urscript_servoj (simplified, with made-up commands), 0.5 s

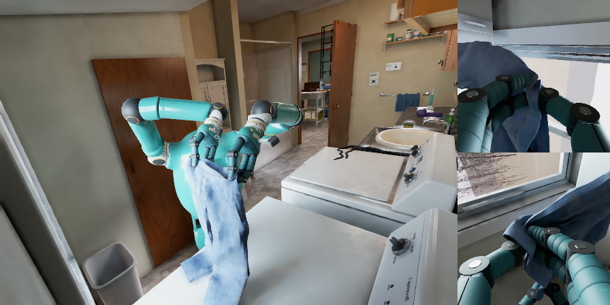R joints 145 41 -99 98 -100 101 122, 509 -95 375, 73 -50 -47, -26 44 -86, 0, tips 0 -10 146, 12 1 147, -12 3 148. L joints 116 51 -75 78 -75 44 1, 624 -25 371, 57 -65 -51, 24 -45 86, 0, tips 0 3 145, 12 -11 146, -12 -9 145. Torso joints 482. Base. Camera 1078 -143 598, -91 23 -34, 28 95 -11
right: servoj([2.5276, 0.7199, -1.7357, 1.7165, -1.7528, 1.7568, 2.1282])
right: rq_move(255)
right: set_thumb([0.000, -0.010, 0.146])
right: set_index([0.012, 0.001, 0.147])
right: set_middle([-0.012, 0.003, 0.148])
left: servoj([2.0222, 0.8931, -1.3110, 1.3561, -1.3167, 0.7713, 0.0215])
left: rq_move(255)
left: set_thumb([0.000, 0.003, 0.145])
left: set_index([0.012, -0.011, 0.146])
left: set_middle([-0.012, -0.009, 0.145])
set_torso([0.482])
set_base([0.000, 0.000, 0.0000])

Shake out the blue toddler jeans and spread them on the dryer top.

right: servoj([2.5584, 0.7938, -1.7650, 1.6762, -1.8461, 1.7302, 1.9738])
right: set_thumb([0.000, 0.017, 0.130])
right: set_index([0.012, -0.020, 0.135])
right: set_middle([-0.012, -0.020, 0.135])
left: servoj([2.0919, 0.7736, -1.3096, 1.1859, -1.3664, 0.7406, 0.0630])
left: set_thumb([0.000, -0.022, 0.129])
left: set_index([0.012, 0.008, 0.137])
left: set_middle([-0.012, 0.008, 0.137])
